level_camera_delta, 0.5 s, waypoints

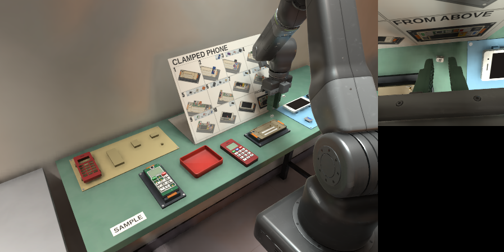R 303 549 879, 0 100 0, 84 0 54, 22. Base. Camera 594, -2 58 81, 100 4 0

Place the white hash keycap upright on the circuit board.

R502525495500525500500 B500500500
